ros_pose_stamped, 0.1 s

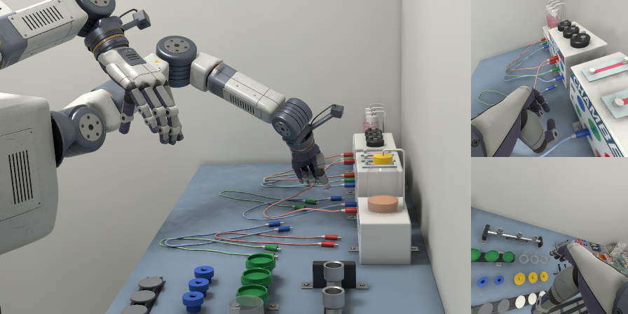R 444 76 345, 0 0 -100, 100 0 0, 96, tips 15 -12 123, 21 106 124, 4 106 125, -13 107 122, -28 104 102. L 370 714 63, 38 10 -92, 61 -77 17, 6, tips 18 -32 106, 18 -62 107, 7 -43 74, -10 -41 65, -22 -39 59. Base. Camera 1346 -791 614, -62 74 -25, 77 63 -5
right_pose: {position: {x: 0.4440, y: 0.0758, z: 0.3449}, orientation: {x: -0.707, y: -0.707, z: 0.000, w: 0.001}}
right_gripper: {position: 0.0960}
right_thumb: {thumb_x: 0.0149, thumb_y: -0.0120, thumb_z: 0.1231}
right_index: {index_x: 0.0211, index_y: 0.1056, index_z: 0.1242}
right_middle: {middle_x: 0.0039, middle_y: 0.1063, middle_z: 0.1253}
right_ring: {ring_x: -0.0125, ring_y: 0.1067, ring_z: 0.1216}
right_little: {little_x: -0.0281, little_y: 0.1044, little_z: 0.1022}
left_pose: {position: {x: 0.3696, y: 0.7139, z: 0.0633}, orientation: {x: 0.920, y: 0.337, z: 0.197, w: 0.019}}
left_gripper: {position: 0.0062}
left_thumb: {thumb_x: 0.0179, thumb_y: -0.0317, thumb_z: 0.1064}
left_index: {index_x: 0.0179, index_y: -0.0624, index_z: 0.1073}
left_middle: {middle_x: 0.0065, middle_y: -0.0433, middle_z: 0.0739}
left_ring: {ring_x: -0.0098, ring_y: -0.0411, ring_z: 0.0653}
left_little: {little_x: -0.0219, little_y: -0.0394, little_z: 0.0592}
base: {forward: 0.0000, left: 0.0000, turn_left: 0.000}

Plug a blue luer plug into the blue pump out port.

right_pose: {position: {x: 0.4446, y: 0.0767, z: 0.3448}, orientation: {x: -0.707, y: -0.707, z: 0.000, w: 0.000}}
left_pose: {position: {x: 0.3387, y: 0.7550, z: 0.0544}, orientation: {x: 0.917, y: 0.341, z: 0.202, w: -0.043}}
left_gripper: {position: 0.0061}
left_thumb: {thumb_x: 0.0177, thumb_y: -0.0324, thumb_z: 0.1067}
left_index: {index_x: 0.0180, index_y: -0.0630, index_z: 0.1080}
left_middle: {middle_x: 0.0064, middle_y: -0.0437, middle_z: 0.0737}
left_ring: {ring_x: -0.0099, ring_y: -0.0402, ring_z: 0.0653}
left_little: {little_x: -0.0217, little_y: -0.0395, little_z: 0.0594}
base: {forward: 0.0000, left: 0.0000, turn_left: -0.001}
